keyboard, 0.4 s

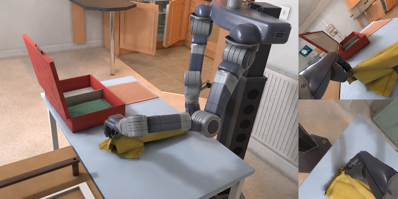R 232 721 1101, -25 89 38, 48 45 -75, 0, tips 13 42 125, 22 52 126, 2 53 127, -13 47 121, -28 49 109. L -88 672 930, -19 94 30, 50 35 -79, 0, tips 15 -37 125, 20 -52 126, 5 -52 125, -13 -47 122, -28 -49 109. Base. Camera 776, 3 48 88, 100 -6 0

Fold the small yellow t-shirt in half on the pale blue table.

R> d5 f10 s9 i3 j2 L> d8 f16 s16 i2 j1 x1
